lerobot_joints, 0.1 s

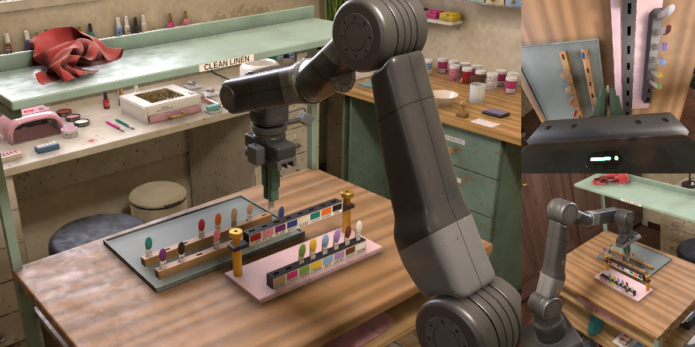R joints -20 33 75 0 72 93, 575 113 141, 1 0 -100, -96 -29 -1, 5. Torso joints 406. Base. Camera -573 523 706, 87 -30 -39, -33 -94 -3
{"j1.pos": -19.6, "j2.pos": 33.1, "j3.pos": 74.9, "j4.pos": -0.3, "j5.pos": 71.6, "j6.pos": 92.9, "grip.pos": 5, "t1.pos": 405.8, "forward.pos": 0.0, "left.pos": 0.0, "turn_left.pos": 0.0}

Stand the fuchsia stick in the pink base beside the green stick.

{"j1.pos": -21.6, "j2.pos": 27.8, "j3.pos": 80.8, "j4.pos": 0.1, "j5.pos": 71.4, "j6.pos": 95.1, "grip.pos": 0, "t1.pos": 405.7, "forward.pos": -0.1, "left.pos": 0.0, "turn_left.pos": 0.0}
